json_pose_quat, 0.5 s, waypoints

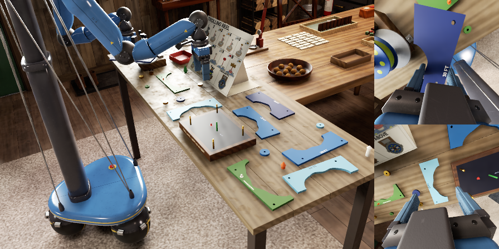R 546 -324 180, 0 0 -100, 0 -100 0, 94. L 317 145 123, 0 -1 -100, -61 -80 0, 56. Base. Camera 111 -1657 830, 21 81 -54, 95 -30 -8
{"right": {"position": [0.546, -0.324, 0.180], "rotation": [0.002, 1.000, 0.000, 0.001], "gripper": 0.094}, "left": {"position": [0.317, 0.145, 0.123], "rotation": [0.002, 0.948, -0.319, 0.003], "gripper": 0.056}, "base": [0.000, 0.000, 0.000]}

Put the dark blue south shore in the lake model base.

{"right": {"position": [0.548, -0.328, 0.178], "rotation": [0.000, 1.000, 0.000, 0.000]}, "left": {"position": [0.319, 0.142, 0.124], "rotation": [0.001, 0.948, -0.319, 0.001], "gripper": 0.046}, "base": [0.036, -0.085, -0.057]}
